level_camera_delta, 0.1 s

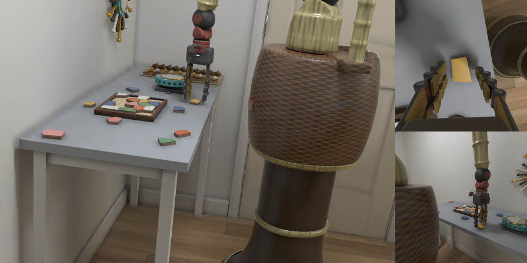R 38 422 1773, 0 100 -1, 94 -1 -34, 53. Base. Camera 457, 3 30 95, 99 -10 0

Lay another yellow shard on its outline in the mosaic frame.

R500508500500500500500 B500500500
